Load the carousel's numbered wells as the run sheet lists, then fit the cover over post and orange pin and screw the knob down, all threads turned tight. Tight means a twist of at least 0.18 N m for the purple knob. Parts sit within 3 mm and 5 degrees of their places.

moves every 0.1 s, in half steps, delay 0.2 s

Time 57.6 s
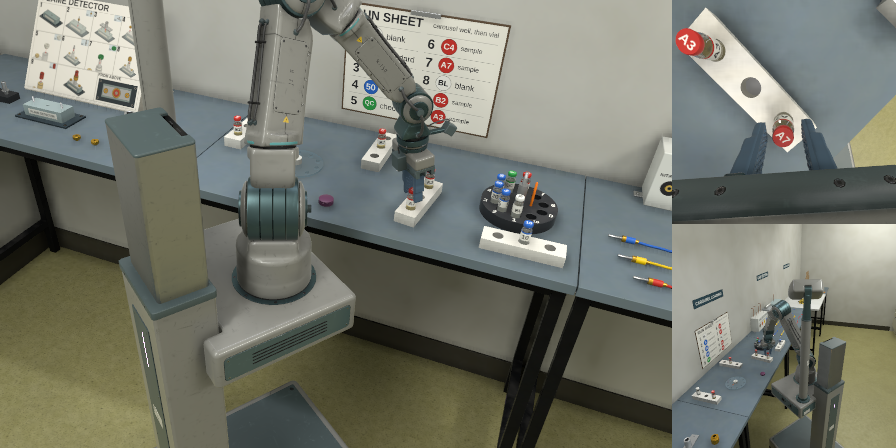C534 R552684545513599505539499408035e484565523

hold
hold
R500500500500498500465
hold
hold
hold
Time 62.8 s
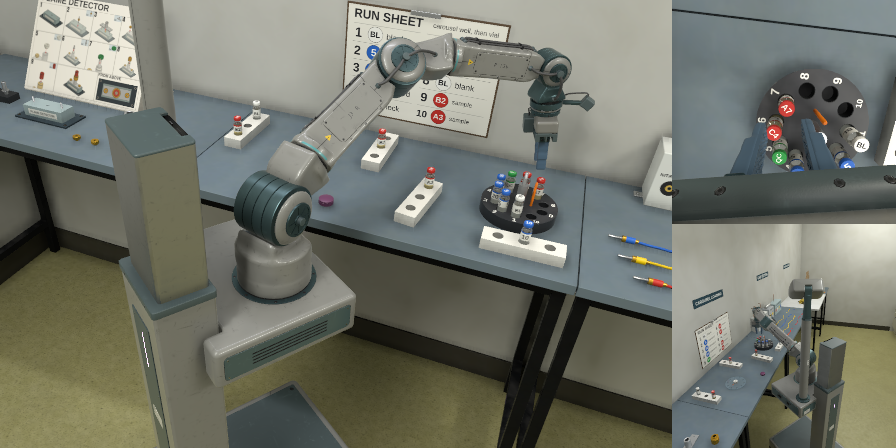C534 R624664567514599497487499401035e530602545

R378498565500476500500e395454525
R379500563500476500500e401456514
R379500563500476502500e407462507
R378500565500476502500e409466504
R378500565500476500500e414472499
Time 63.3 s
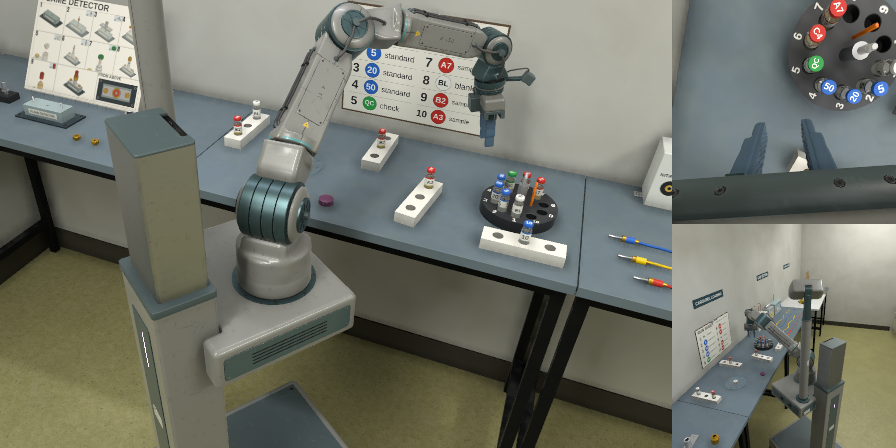C534 R589663585514599501511499401035e503590551

R379500563500474500500e419476496
R379500563500474500500
R379500563500476500500
R379500563500476502500
R379500563500476502500
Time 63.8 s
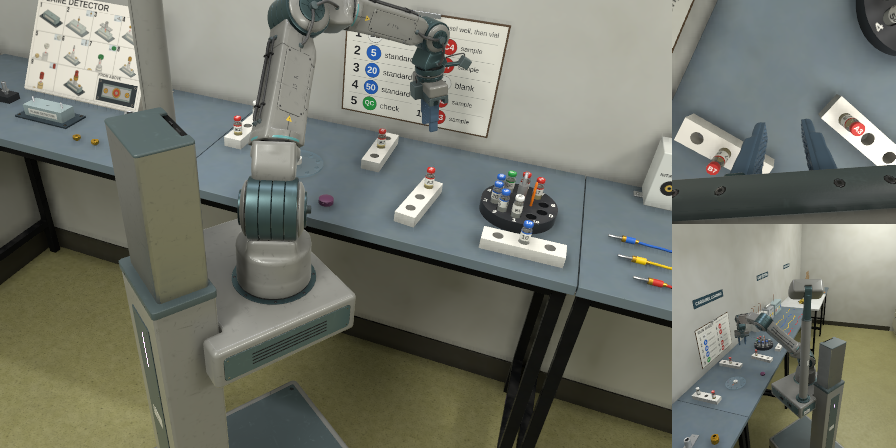C534 R557663602514599505534499406035e481583549

R380500565500476500500e439500498
R378500565500476500500e441506500
R378500565500476500500e447506499
R379500563500476502500e453508501
R379500561500476502500e454512503
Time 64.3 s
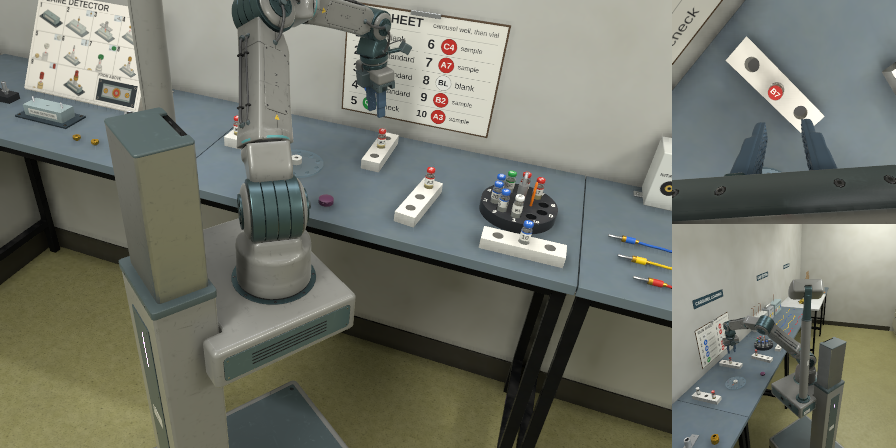C534 R528663618513599507552499415035e466583548

R379500563500476500500e458518506
R379500563500474500500e462522508
R379500563500474500500e465526513
R381500563502476500500e466530517
R381502563502476500500e469536522
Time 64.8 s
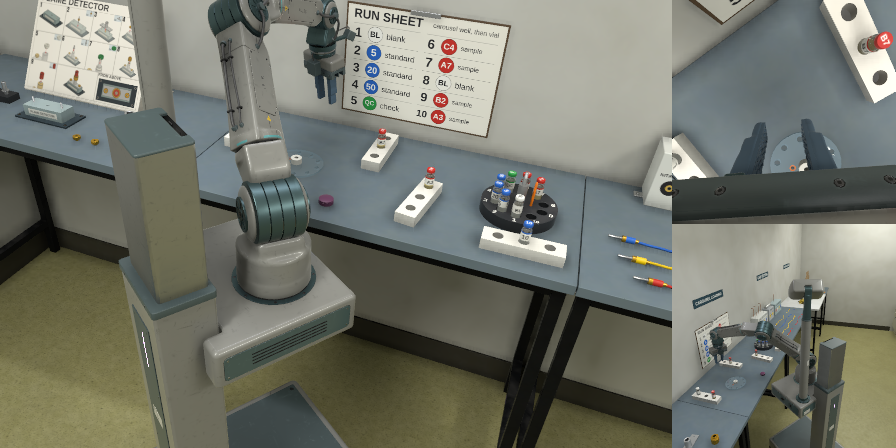C534 R492663636511599509572499430035e455588550

R379504563500476502500e474546527
R381510563500476502500
R381520561500476500500
R397536552502476500500
R422556541502478502500
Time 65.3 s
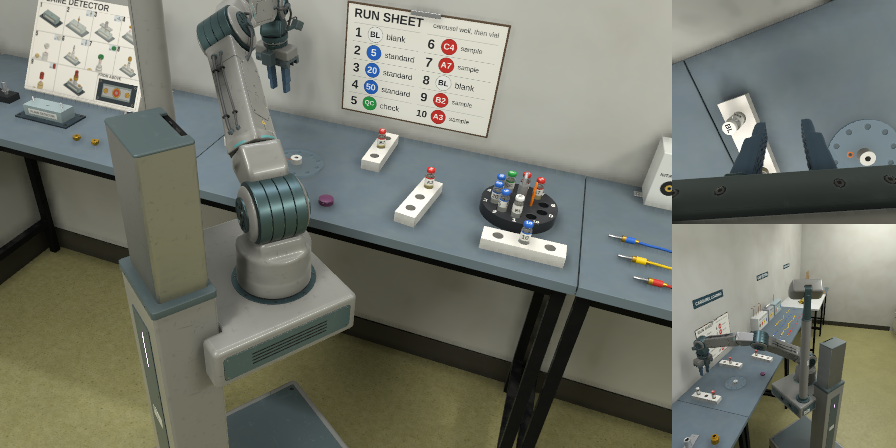C534 R463665651509599511584499446035e448601557

R456552526502486502500
R482528511
hold
hold
hold
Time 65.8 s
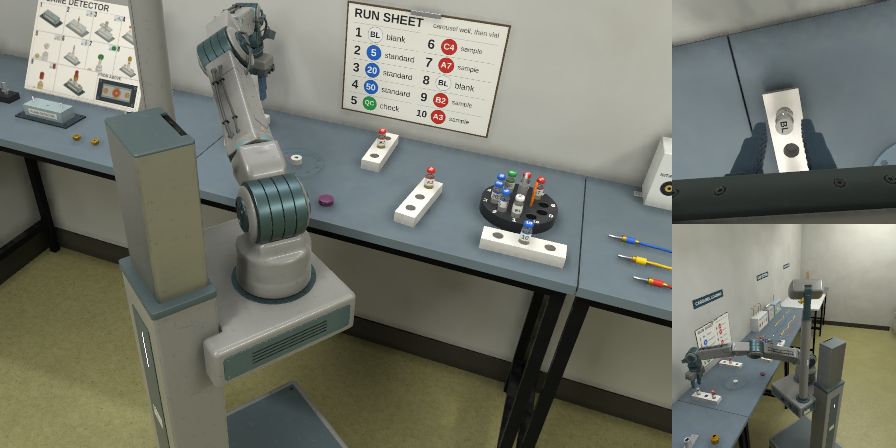C534 R452674657507599513589500455035e446610562

R500526500
R498550498
R498554500
R500538500500498500500
R502520498
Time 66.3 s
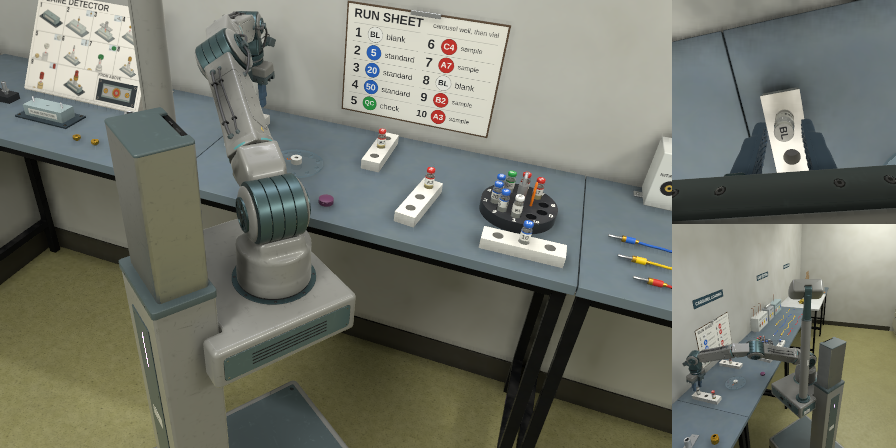C534 R452683657507599513589500455035e445612562

hold
hold
hold
R500498500500500500465
hold
hold
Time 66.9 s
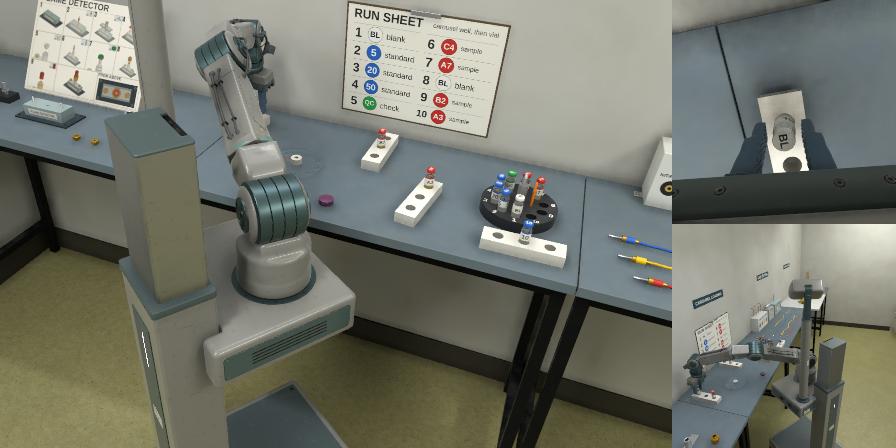C534 R452685657507599513590500456035e445613563

hold
R502492500
R502456500
R505416497e506478493
R521388486
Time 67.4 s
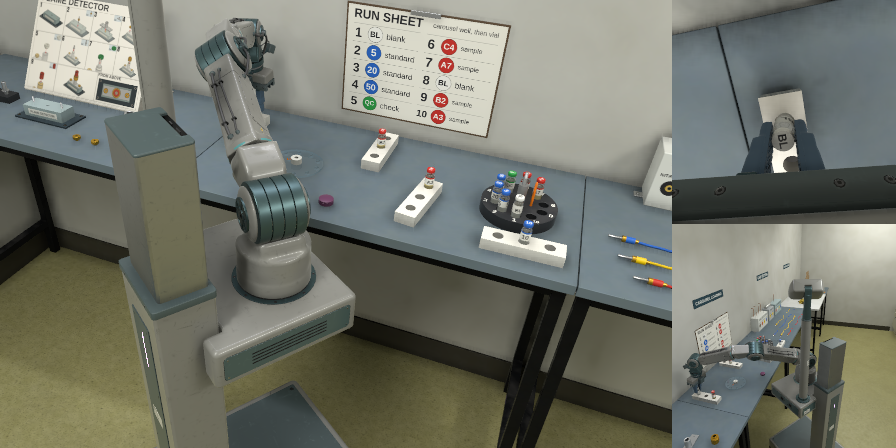C534 R452679657507599513590500456021e446612562

R540384474
R576406458
R601436443
R615466436
R618484432
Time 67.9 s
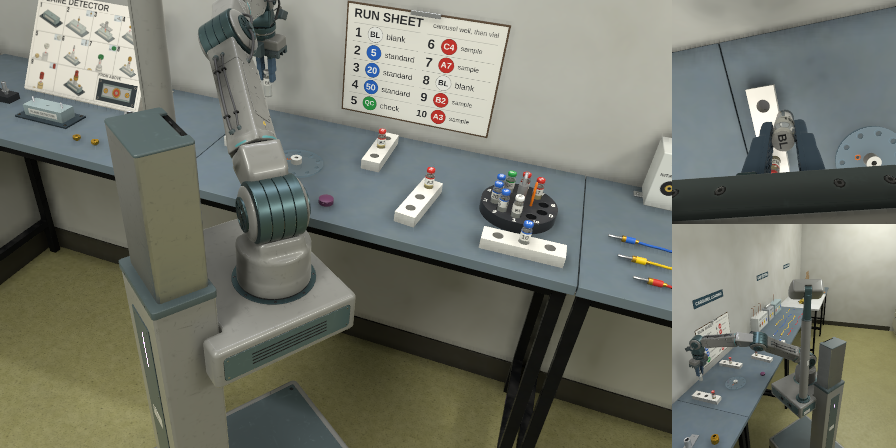C534 R470655647506599513590500456021e451595554

R620496431e528448461
R622498431
R622498431
R622498431
R620500431
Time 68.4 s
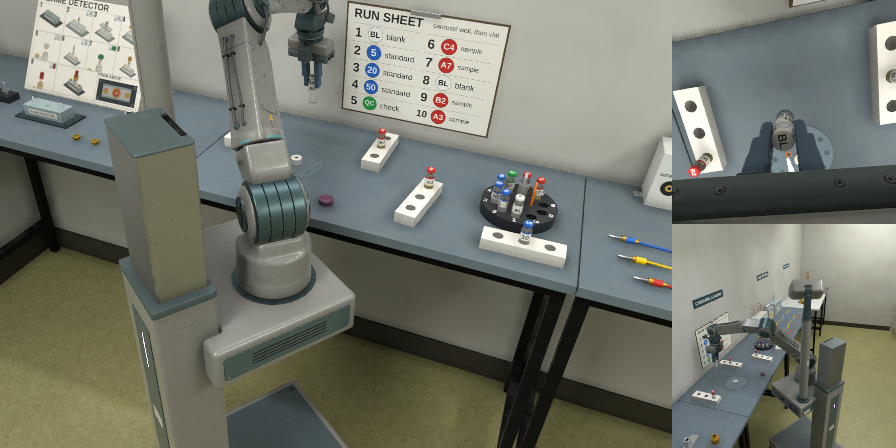C534 R502654629506599513590500456021e460580544

R620500433e544478483
R622500431e544482486
R622500431
R622498431
R622498431
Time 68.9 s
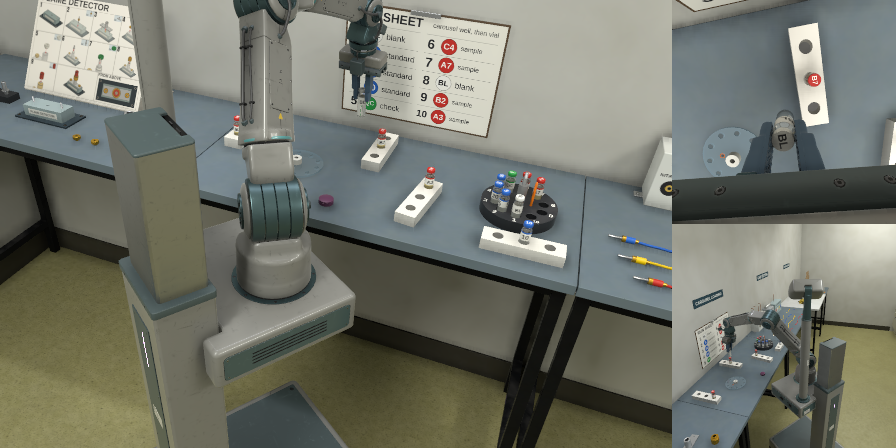C534 R531655613506599513590500456021e474574539

R622498433
R620500431e557506499
R620500431e559510502
R620500433e565514503
R622498431
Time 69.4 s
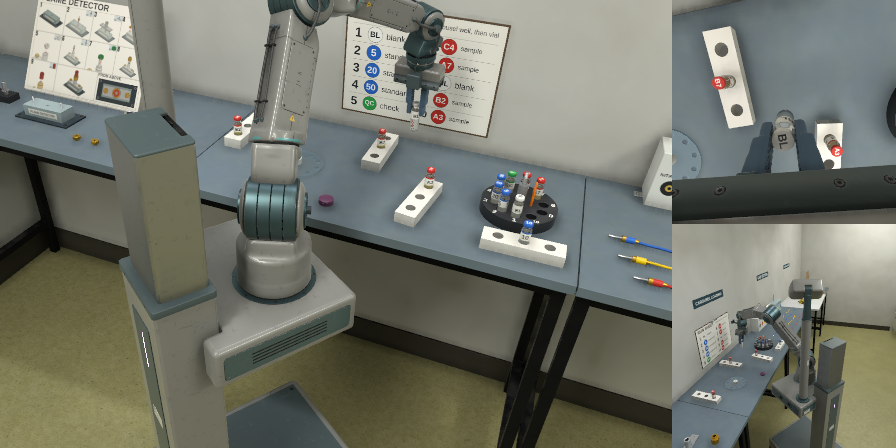C534 R566654592506599512590500456021e490574538

R622500431
R622500431
R622500431
R622500431e587538495
R620500431e589544492
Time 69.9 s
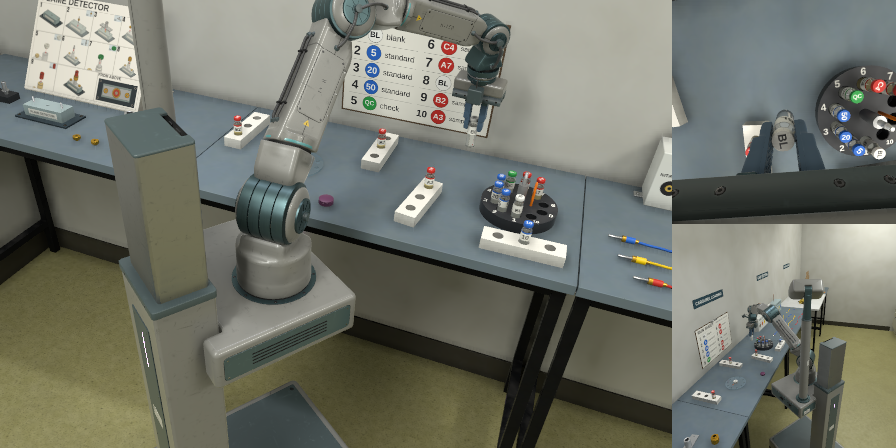C534 R595654576506599512590500456021e511580537

R620502433e596550481
R620502433e600558471
R609508439
R588512449
R551508470
